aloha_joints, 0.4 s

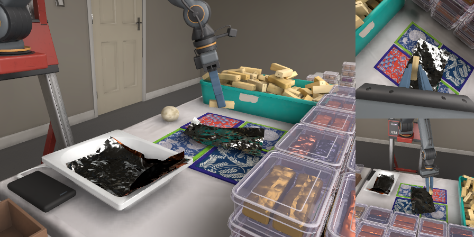R joints -26 37 99 3 25 -6, 680 309 106, 29 16 -94, 49 -87 0, 19. Torso joints 591. Camera 1018 -476 352, -50 79 -34, 84 55 4
[-0.450, 0.637, 1.727, 0.054, 0.442, -0.104, 0.15, 0.591]

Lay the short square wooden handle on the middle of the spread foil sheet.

[-0.431, 0.681, 1.698, -0.097, 0.426, 0.193, 0.10, 0.591]
